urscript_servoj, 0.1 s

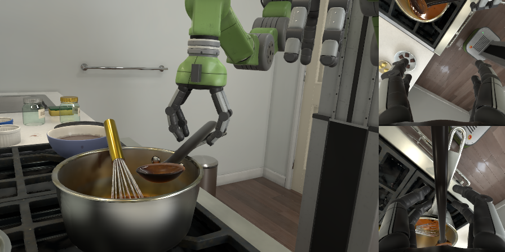R joints -30 37 22 54 123 145 19, 572 91 125, 3 2 -100, -69 72 0, 44, tips 18 -31 147, 18 29 147, -18 29 147, -18 -30 147. L joints 15 16 94 10 106 165 124, 551 320 284, 4 -1 -100, -83 -55 -3, 126, tips 18 74 147, 18 -74 147, -18 -74 147, -18 74 147. Torso joints 813. Camera 896 589 278, -51 -83 -23, -86 51 5
servoj([-0.5289, 0.6503, 0.3762, 0.9507, 2.1420, 2.5262, 0.3357]) # right
rq_move(167) # right
set_thumb([0.018, -0.031, 0.147]) # right
set_index([0.018, 0.029, 0.147]) # right
set_middle([-0.018, 0.029, 0.147]) # right
set_ring([-0.018, -0.030, 0.147]) # right
servoj([0.2642, 0.2873, 1.6482, 0.1677, 1.8562, 2.8744, 2.1645]) # left
rq_move(0) # left
set_thumb([0.018, 0.074, 0.147]) # left
set_index([0.018, -0.074, 0.147]) # left
set_middle([-0.018, -0.074, 0.147]) # left
set_ring([-0.018, 0.074, 0.147]) # left
set_torso([0.813])

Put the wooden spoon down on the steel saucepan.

rq_move(114) # right
set_thumb([0.018, -0.043, 0.147]) # right
set_index([0.018, 0.043, 0.147]) # right
set_middle([-0.018, 0.042, 0.147]) # right
set_ring([-0.018, -0.043, 0.147]) # right
